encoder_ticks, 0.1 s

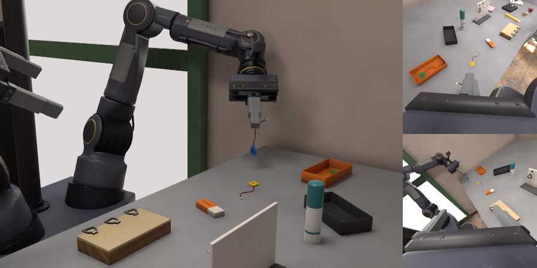R joints 15 -1 -11 79 43 103 109, 384 -275 234, 23 85 -48, 83 -42 -35, 110. L joints -19 12 -30 89 -145 -64 -84, 515 190 110, 38 -63 -67, -86 -52 0, 0. Torso joints 280. Camera 936 -723 340, -51 82 -25, 85 53 1
2221,2042,1923,2950,2541,3215,3289,110,1831,2184,1707,3064,398,1322,1096,0,280

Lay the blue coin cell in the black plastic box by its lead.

2221,2042,1923,2950,2541,3215,3289,110,1824,2186,1710,3067,405,1347,1108,0,280
